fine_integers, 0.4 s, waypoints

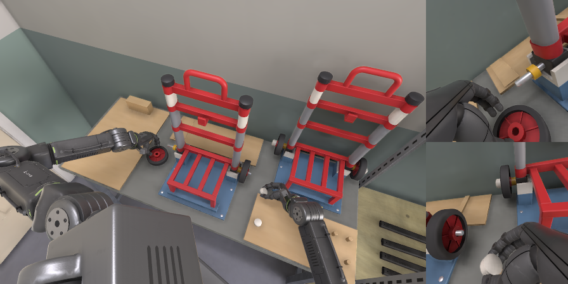R 506 -29 76, -28 70 -66, 95 10 -30, 18, tips 12 22 104, 21 54 105, 5 51 104, -9 36 47, -19 35 43. L 389 447 72, 4 -13 -99, -96 -27 0, 39, tips 12 -14 104, 20 -65 106, 5 -65 105, -8 -33 55, -18 -33 50. Base. Camera 128 -75 890, 45 34 -83, 61 -79 0
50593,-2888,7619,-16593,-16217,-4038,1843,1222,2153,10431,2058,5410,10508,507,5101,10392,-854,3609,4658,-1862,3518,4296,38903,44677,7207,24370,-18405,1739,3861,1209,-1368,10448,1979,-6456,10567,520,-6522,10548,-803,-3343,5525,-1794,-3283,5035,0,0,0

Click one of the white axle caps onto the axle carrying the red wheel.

49953,-3959,6848,-17853,-19722,-2749,323,1221,3554,10131,1947,4863,10369,426,4308,10062,-862,3624,4631,-1801,3514,4219,38895,44712,7190,24370,-18403,1740,3882,1214,-1348,10449,1974,-6382,10565,517,-6527,10544,-810,-3404,5458,-1777,-3285,5046,-2,7,8
